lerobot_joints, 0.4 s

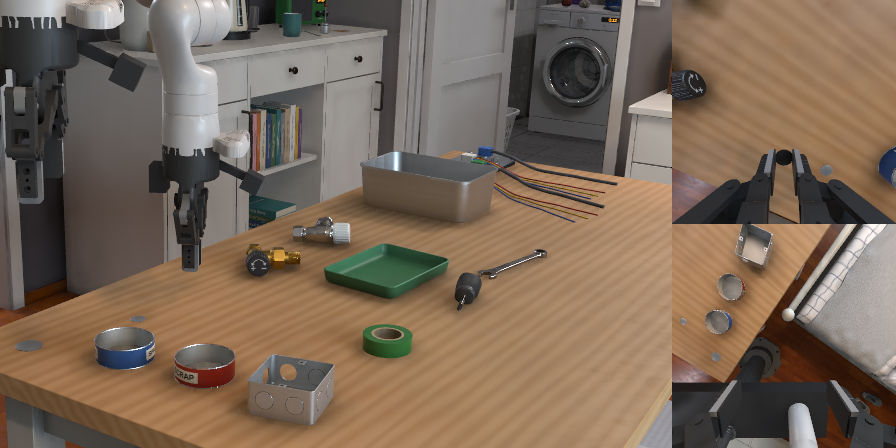R joints -35 15 -57 92 13 80 156, 421 -266 271, 0 0 -100, 0 -100 0, 85. L joints 3 43 -37 86 28 60 139, 531 117 75, 0 0 -100, -10 -99 0, 18. Camera 620 -1173 501, 8 96 -29, 100 -7 4
{"right_j1.pos": -35.0, "right_j2.pos": 14.8, "right_j3.pos": -57.1, "right_j4.pos": 92.2, "right_j5.pos": 12.6, "right_j6.pos": 79.9, "right_j7.pos": 156.5, "right_grip.pos": 100, "left_j1.pos": 2.8, "left_j2.pos": 43.0, "left_j3.pos": -37.2, "left_j4.pos": 85.9, "left_j5.pos": 28.3, "left_j6.pos": 60.3, "left_j7.pos": 139.2, "left_grip.pos": 21}

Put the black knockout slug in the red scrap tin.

{"right_j1.pos": -35.0, "right_j2.pos": 14.8, "right_j3.pos": -57.1, "right_j4.pos": 92.2, "right_j5.pos": 12.5, "right_j6.pos": 79.8, "right_j7.pos": 156.5, "right_grip.pos": 100, "left_j1.pos": 14.4, "left_j2.pos": 48.7, "left_j3.pos": -36.0, "left_j4.pos": 72.4, "left_j5.pos": 28.6, "left_j6.pos": 67.6, "left_j7.pos": 134.1, "left_grip.pos": 18}
